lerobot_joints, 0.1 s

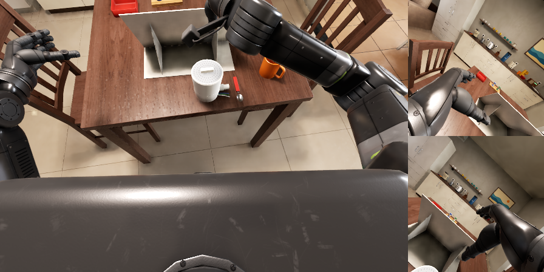R joints 61 28 -61 122 6 -74 55, 519 -15 363, 62 15 -77, 72 29 63, 96, tips 15 -12 123, 21 106 124, 4 106 125, -13 107 122, -28 104 102. L joints -8 28 27 134 36 -56 84, 438 353 327, 75 -59 -31, -61 -79 2, 96, tips 15 12 123, 21 -106 124, 4 -106 125, -13 -107 122, -28 -104 102. Torso joints 350. Base. Camera 51 0 656, 37 -1 -93, -3 -100 0
{"right_j1.pos": 60.7, "right_j2.pos": 28.4, "right_j3.pos": -61.4, "right_j4.pos": 121.6, "right_j5.pos": 6.4, "right_j6.pos": -74.2, "right_j7.pos": 55.5, "right_grip.pos": 100, "right_thumb_x.pos": 15.0, "right_thumb_y.pos": -12.1, "right_thumb_z.pos": 123.1, "right_index_x.pos": 21.1, "right_index_y.pos": 105.7, "right_index_z.pos": 124.2, "right_middle_x.pos": 4.0, "right_middle_y.pos": 106.4, "right_middle_z.pos": 125.3, "right_ring_x.pos": -12.5, "right_ring_y.pos": 106.8, "right_ring_z.pos": 121.6, "right_little_x.pos": -28.2, "right_little_y.pos": 104.4, "right_little_z.pos": 102.2, "left_j1.pos": -8.4, "left_j2.pos": 28.3, "left_j3.pos": 27.0, "left_j4.pos": 134.1, "left_j5.pos": 35.9, "left_j6.pos": -56.2, "left_j7.pos": 83.5, "left_grip.pos": 100, "left_thumb_x.pos": 15.0, "left_thumb_y.pos": 12.0, "left_thumb_z.pos": 123.1, "left_index_x.pos": 21.1, "left_index_y.pos": -105.6, "left_index_z.pos": 124.2, "left_middle_x.pos": 4.0, "left_middle_y.pos": -106.2, "left_middle_z.pos": 125.3, "left_ring_x.pos": -12.6, "left_ring_y.pos": -106.9, "left_ring_z.pos": 121.5, "left_little_x.pos": -28.1, "left_little_y.pos": -104.4, "left_little_z.pos": 102.2, "t1.pos": 350.1, "forward.pos": 0.0, "left.pos": 0.0, "turn_left.pos": 0.0}

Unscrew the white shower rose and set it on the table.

{"right_j1.pos": 60.3, "right_j2.pos": 27.0, "right_j3.pos": -62.5, "right_j4.pos": 121.3, "right_j5.pos": 14.9, "right_j6.pos": -83.4, "right_j7.pos": 61.0, "right_grip.pos": 100, "right_thumb_x.pos": 14.9, "right_thumb_y.pos": -12.0, "right_thumb_z.pos": 123.1, "right_index_x.pos": 21.1, "right_index_y.pos": 105.6, "right_index_z.pos": 124.3, "right_middle_x.pos": 3.9, "right_middle_y.pos": 106.3, "right_middle_z.pos": 125.3, "right_ring_x.pos": -12.6, "right_ring_y.pos": 106.7, "right_ring_z.pos": 121.6, "right_little_x.pos": -28.2, "right_little_y.pos": 104.3, "right_little_z.pos": 102.2, "left_j1.pos": -8.2, "left_j2.pos": 28.4, "left_j3.pos": 27.1, "left_j4.pos": 134.2, "left_j5.pos": 36.0, "left_j6.pos": -56.5, "left_j7.pos": 83.7, "left_grip.pos": 100, "left_thumb_x.pos": 15.0, "left_thumb_y.pos": 11.9, "left_thumb_z.pos": 123.1, "left_index_x.pos": 21.1, "left_index_y.pos": -105.6, "left_index_z.pos": 124.2, "left_middle_x.pos": 4.0, "left_middle_y.pos": -106.2, "left_middle_z.pos": 125.3, "left_ring_x.pos": -12.6, "left_ring_y.pos": -106.9, "left_ring_z.pos": 121.5, "left_little_x.pos": -28.2, "left_little_y.pos": -104.3, "left_little_z.pos": 102.2, "t1.pos": 348.4, "forward.pos": -0.1, "left.pos": 0.0, "turn_left.pos": 0.0}
